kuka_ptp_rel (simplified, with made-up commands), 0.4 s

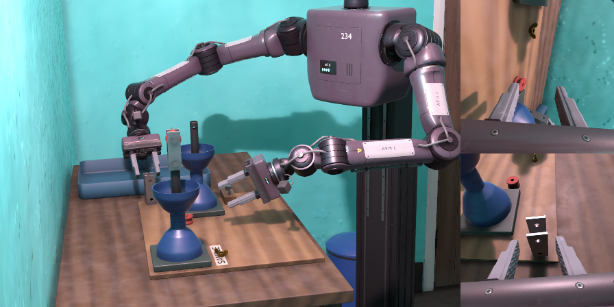R joints 62 61 -75 66 -47 36 -143, 605 -316 95, 35 70 -62, 89 -45 -1, 48. L joints 21 31 -36 95 -25 -16 -45, 610 30 106, 67 -63 -39, 36 -19 91, 48. Torso joints 777. Base. Camera 1782 1336 683, -65 -72 -26, -73 68 -3

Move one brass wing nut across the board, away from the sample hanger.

R: PTP_REL {A1 -0.02, A2 0.05, A3 0.01, A4 0.04, A5 0.01, A6 0.02, A7 0.00}
L: PTP_REL {A1 10.17, A2 6.23, A3 -6.65, A4 -3.15, A5 -5.44, A6 -1.11, A7 -17.81}
